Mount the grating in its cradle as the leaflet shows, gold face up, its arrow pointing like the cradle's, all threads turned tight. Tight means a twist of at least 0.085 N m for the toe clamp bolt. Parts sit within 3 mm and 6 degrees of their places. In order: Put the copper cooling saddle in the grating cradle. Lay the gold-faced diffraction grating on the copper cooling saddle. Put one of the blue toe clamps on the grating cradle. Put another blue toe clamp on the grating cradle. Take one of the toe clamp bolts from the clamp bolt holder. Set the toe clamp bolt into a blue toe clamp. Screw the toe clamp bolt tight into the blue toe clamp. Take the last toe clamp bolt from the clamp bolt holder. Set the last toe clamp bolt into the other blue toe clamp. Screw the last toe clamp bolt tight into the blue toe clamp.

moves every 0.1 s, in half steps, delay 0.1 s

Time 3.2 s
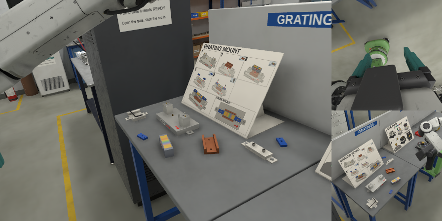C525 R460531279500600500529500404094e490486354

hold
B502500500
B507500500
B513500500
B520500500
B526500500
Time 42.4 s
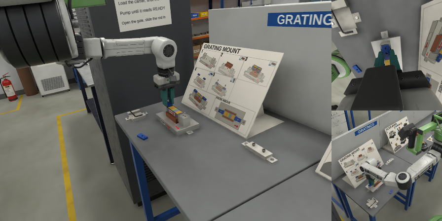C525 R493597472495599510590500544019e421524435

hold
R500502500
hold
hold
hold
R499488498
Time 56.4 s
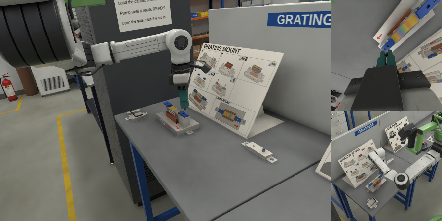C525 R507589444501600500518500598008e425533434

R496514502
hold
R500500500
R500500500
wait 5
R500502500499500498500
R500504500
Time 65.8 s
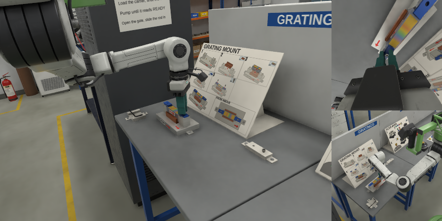C525 R507595444500600500533500595009e425540431

hold
R500500500500526500500e498488505
R500500500500570500500
R500500500500602500500e498470512
R500500500500614500500
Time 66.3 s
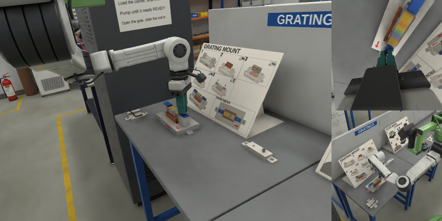C525 R507595444500600499561500579008e425536433

R500500500500616500500e500468511
R500500500500616500500
R500500500500616500500e502470510
R499500498500616500500
R499500498500616500500
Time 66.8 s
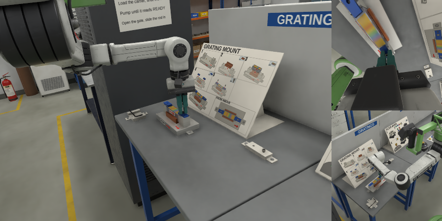C525 R507595444500600499599500488008e425529435

R499500498500616500500e499474507
R497500499500616500500
R497500499502616499500
R497500499503614501500e502478506
R498500501501614502500
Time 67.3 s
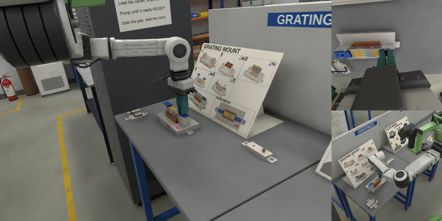C525 R507595444500600500539500408008e425523437

R498500501501616502500e507478506
R498500501500616500500
R498500501500616500500e502480504
R498500501503616501500
R498500501503616501500
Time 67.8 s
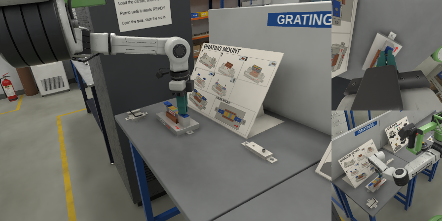C525 R507595444500600500433500426008e426518438

R498500501502616499500e499484503
R499500503500616500500
R499500503500616500500
R499500503502614499500e505488502
R499500503502614499500
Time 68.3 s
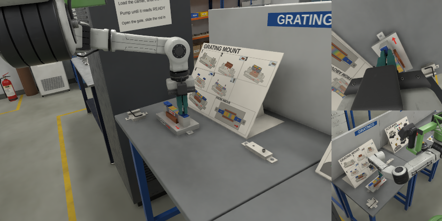C525 R507595444500600500401500511008e427515438

R501500502502590499510
R501500502502548499508
hold
hold
R500500500
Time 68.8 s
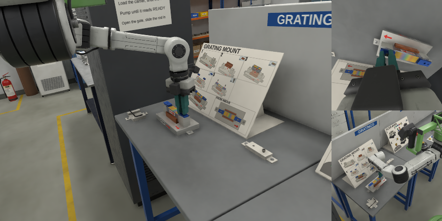C525 R507595444501600500419500559018e427514439

hold
hold
hold
R500500500500454500500e503496501
R500500500500408500500
R500498500500386500500
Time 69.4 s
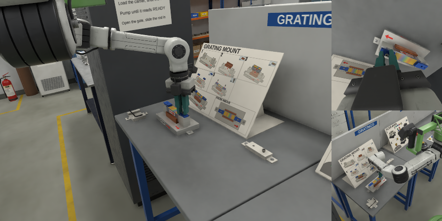C525 R507595444501600501402500521016e427514439

R500498500498384501500e499512498
R500500500498384501500
R500500500500384500500
R499500498500384500500e495510498
R499500498500384500500
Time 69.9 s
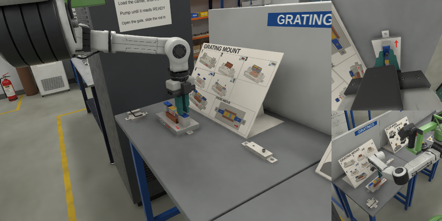C525 R507595444500600500426500433016e426518438

R500500500500384500500
R500498500500384500500
R500498500500384500500e497512497
R499500498500384500500
R500500500500384500500
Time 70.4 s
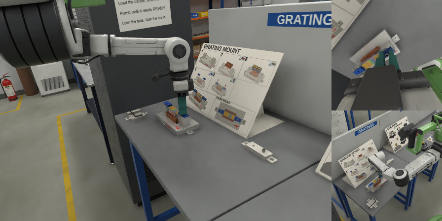C525 R507595444500600501521501402016e426522437

R500500500498384501500e500520496
R500500500498386501500
R500498500500386500500
R499500498500384500500e495522493
R500498500500384500500
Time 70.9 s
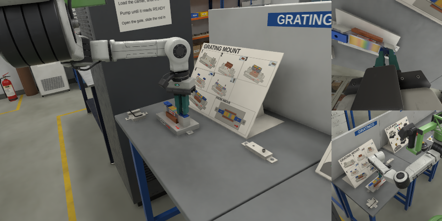C525 R507595444500600500595500468016e425528435

R500500500500384500500
R500500500500384500500e499526492
R499500498500384500500
R500498500500384500500e498526490
R500500500500384500500
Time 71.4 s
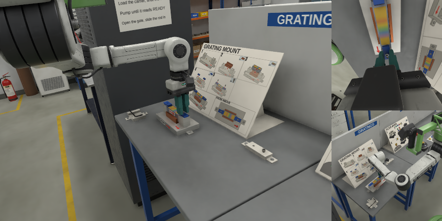C525 R507595444500600500575500566016e425535433

R500500500500392500500e502526490
R499500498500432500500
R500498500500474500500
hold
R500500500500500500484
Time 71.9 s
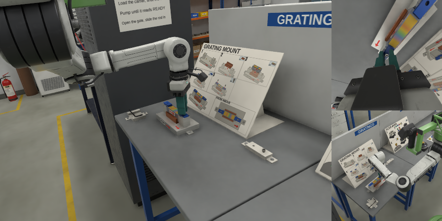C525 R507595444500600499533500594016e425539432

hold
hold
hold
hold
hold
R500500500500508500500
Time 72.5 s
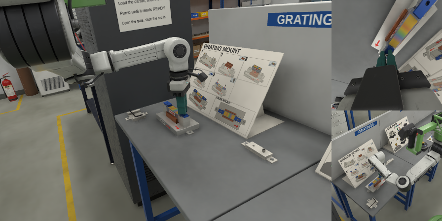C525 R507595444500600499533500594008e425539432

R500500500500546500500
R500500500500588500500e498474510
R500500500500610500500
R500500500500616500500
R500500500500616500500e502472510
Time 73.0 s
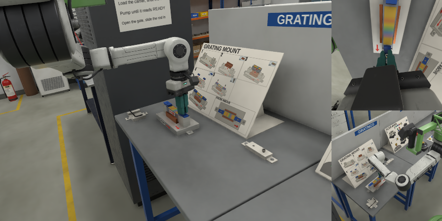C525 R507595444500600499588500548008e425534434

R500500500500616500500
R500500500502616499500e502468510
R499500498502616499500
R499500498501614502500
R499500498501614502500e503476507
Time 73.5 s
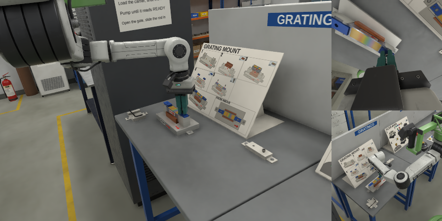C525 R507595444500600500586500449008e425527436

R498500501500616500500
R498500501500616500500
R498500501501616502500e502478506
R498500501501616502500
R498500501501616502500e502476506
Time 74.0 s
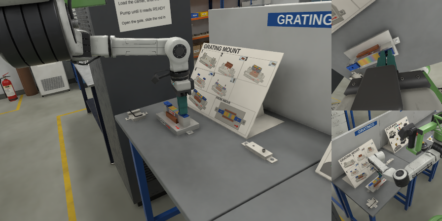C525 R507595444500600500499500400008e426521437

R498500501502616499500
R498500501502616499500
R498500501500616500500e502480504
R498500501501616502500
R498500501503614501500
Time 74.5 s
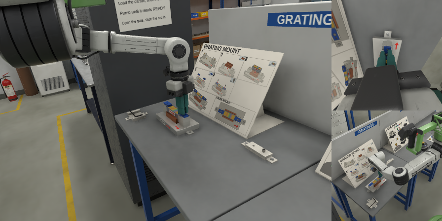C525 R507595444500600500413500451008e427517438

R499500503502614499500e501488502
R499500503500616500500
R501500502500616500500e503484503
R501500502502608499510
R501500502502570499508
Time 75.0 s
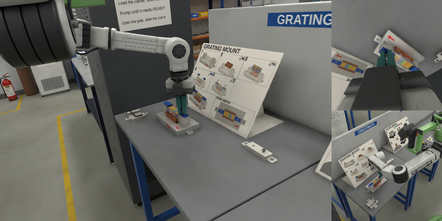C525 R507595444500600500412500548008e427514439

hold
hold
R500500500500492500500
R500498500500454500500
R500498500500412500500e497506499
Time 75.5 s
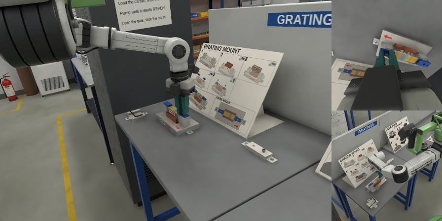C525 R507595444500600500412500548016e427514439

R499498498500390500500
R499500498500384500500e499510498
R500500500500384500500
R500500500500384500500
R500500500500384500500e499512498
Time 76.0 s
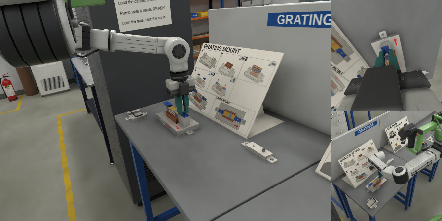C525 R507595444500600500413500450016e426517438

R500500500500384500500
R500500500500384500500
R499500498500384500500e497514497
R500498500500384500500
R500500500500384500500
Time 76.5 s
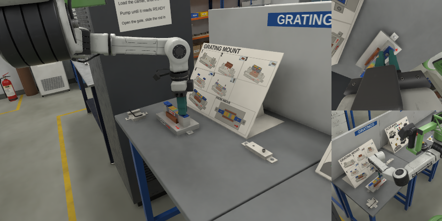C525 R507595444500600501500501400016e426521437

R500500500498384501500e498518496
R500498500500386500500
R499500498500386500500
R499500498500384500500e495522493
R500500500500384500500
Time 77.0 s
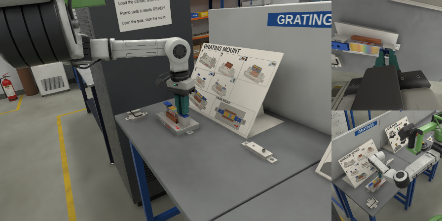C525 R507595444499600500586500449016e425527436

R501498502500384500500e499520494
R500500500500384500500
R499500498500384500500e497522493
R499500498500384500500
R500498500500384500500
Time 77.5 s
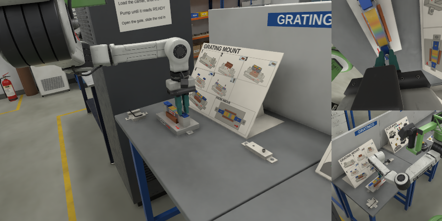C525 R507595444500600500587501549016e425533434

R500498500500384500500e500530489
R500500500500392500500
R500500500500432500500
R500500500500474500500
hold
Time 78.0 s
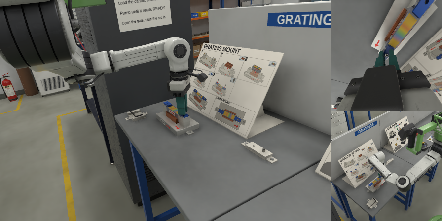C525 R507595444500600499533501594016e425539432

R500500500500500500484
hold
hold
hold
hold
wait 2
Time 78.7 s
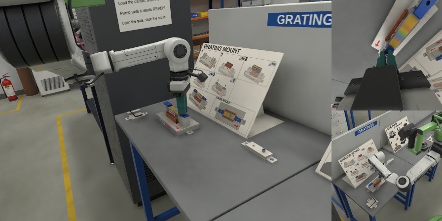C525 R507595444500600499533501594009e425539432

hold
R500498500502546499500e499482507
R500498500502592499500
R500498500500614500500e498466512
R500498500500614500500
R500498500500614500500e500468511
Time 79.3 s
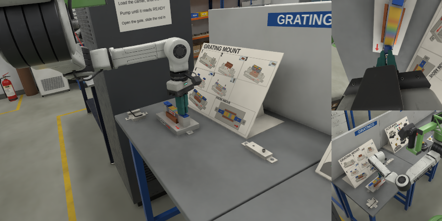C525 R507595444500600500582500557009e425533434

R500498500500616500500
R500498500500616500500
R500498500500614500500e501472508
R499498498500614500500
R499498498500616500500
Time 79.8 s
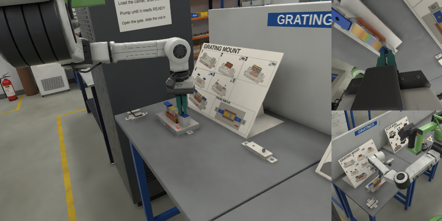C525 R507595444500600499591500459009e425526436

R497498499502616499500e505476507
R498498501502616499500
R498498501501614502500
R498498501501614502500e502478506
R498498501503614501500
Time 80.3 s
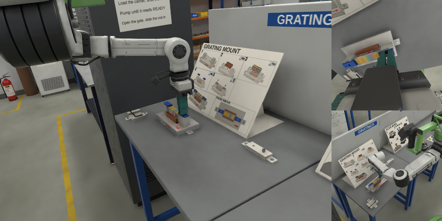C525 R507595444500600500511500401009e426521437

R498498501502616499500
R498498501500616500500e502480504
R498498501500614500500
R498498501503604501500
R500498500502596499500e503484503
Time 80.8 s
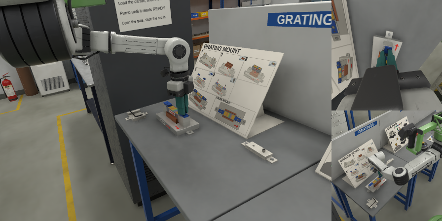C525 R507595444500600500421500439009e426517438

R500500500500590500500
R500500500500588500500
R500500500500588500500
R500500500500588500500e501488502
R500500500500588500500
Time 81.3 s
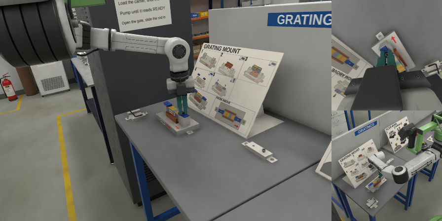C525 R507595444500600500401500514008e427514439

R500500500502584499515
R500500500500554500500
R500500500500522500500
hold
hold
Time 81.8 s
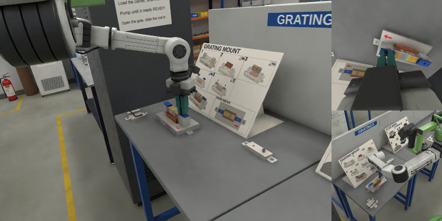C525 R507595444500600500419500559010e428514439

hold
hold
hold
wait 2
R499494498500472500500e498492501
R499488498500442500500
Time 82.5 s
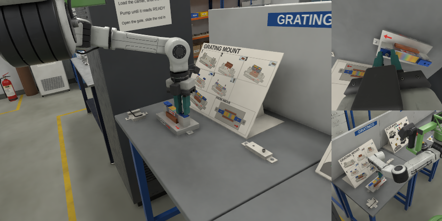C525 R507595444500600500415500553024e427513439

R501480497500414500500
R508478492500400500500
R528480473500396500500e515528500
R550486455500398500500e532564497
R565494442500398500500e554564499
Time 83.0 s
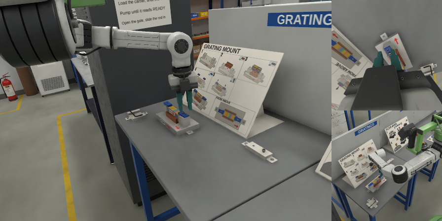C525 R512590439500600500404500471024e430519439

R569500438500398500500
R571504437500400500500
R567506439500402500500
R564506440500404500500e574524495
R562504441500408500500e572510496
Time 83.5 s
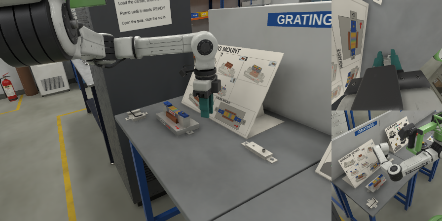C525 R530591423500600501463500407024e449529438

R561504444500414500500e570512492
R561504444500418500500e573518487
R563506443499424498500e573522482
R565504442499430498500
R567506439500436500500
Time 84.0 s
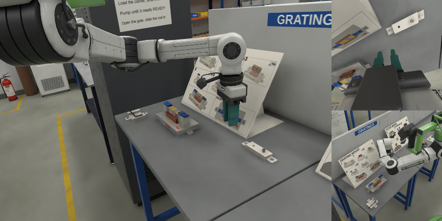C525 R546593408500600500533500405024e468533434

R572510435500442500500
R568522436500450500500
R563538443499458498500
R544542460499468498500e544522470
R520538481500478500500
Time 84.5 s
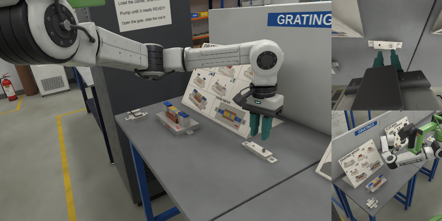C525 R562600393499600500569500427024e486540425

R505522496
R500510500
hold
hold
hold
hold
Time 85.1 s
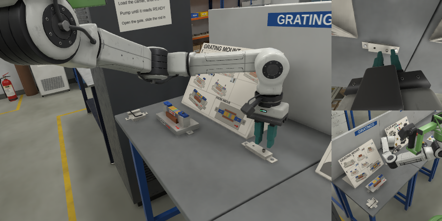C525 R563603393499600500572501430024e487541424

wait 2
R500512500499498498500
R500524500
R497530499
R499524498
R500514500
hold
